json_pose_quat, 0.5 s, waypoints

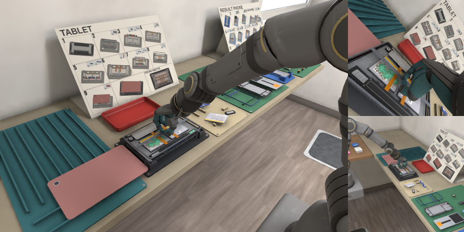R 512 4 883, 0 0 -100, 100 0 0, 0, tips 15 31 89, 16 46 91, 6 37 58. Base. Camera 127 355 1303, 58 -59 -57, -69 -72 4
{"arm": {"position": [0.512, 0.004, 0.883], "rotation": [0.000, 0.707, 0.708, 0.000], "gripper": 0.000, "thumb": [0.015, 0.031, 0.089], "index": [0.016, 0.046, 0.091], "middle": [0.006, 0.037, 0.058]}, "base": [0.000, 0.000, 0.000]}

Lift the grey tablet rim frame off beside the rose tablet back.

{"arm": {"position": [0.512, 0.003, 0.895], "thumb": [0.015, 0.033, 0.088], "index": [0.016, 0.044, 0.091], "middle": [0.006, 0.037, 0.057]}}
